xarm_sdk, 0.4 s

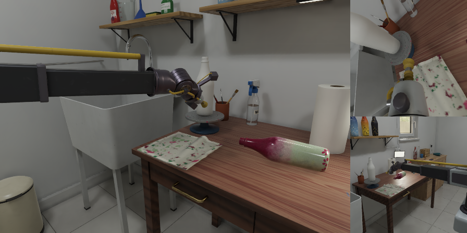R 295 1074 163, -10 83 -56, 92 -14 -37, 40. Camera 766 403 366, -65 70 -29, 74 68 -3
arm.set_servo_cartesian([295.5, 1073.7, 163.1, -146.1, -48.0, 55.0])
arm.set_gripper_position(850)

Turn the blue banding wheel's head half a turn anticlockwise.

finish()
